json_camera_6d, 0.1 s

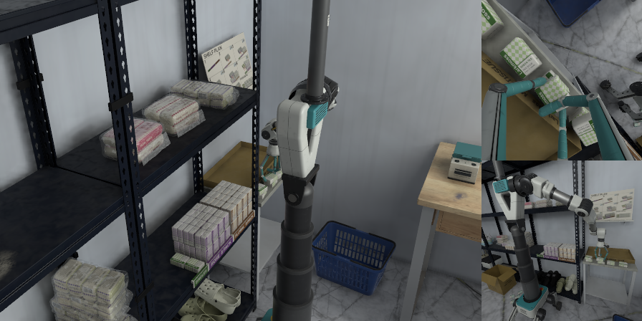R 169 89 2699, 0 87 49, -16 48 -86, 68, tips 0 -41 200, -31 -18 157, -37 24 200. Base. Camera 2117, 0 -87 -49
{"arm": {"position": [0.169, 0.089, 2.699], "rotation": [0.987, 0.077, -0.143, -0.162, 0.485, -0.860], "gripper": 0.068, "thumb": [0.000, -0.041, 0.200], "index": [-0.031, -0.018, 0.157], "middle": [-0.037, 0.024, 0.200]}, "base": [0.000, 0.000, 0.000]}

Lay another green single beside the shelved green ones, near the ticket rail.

{"arm": {"position": [0.170, 0.082, 2.696], "rotation": [0.987, 0.077, -0.143, -0.163, 0.485, -0.859], "gripper": 0.053, "thumb": [0.000, -0.026, 0.197], "index": [-0.031, -0.017, 0.157], "middle": [-0.021, 0.002, 0.196]}, "base": [0.000, 0.000, 0.000]}
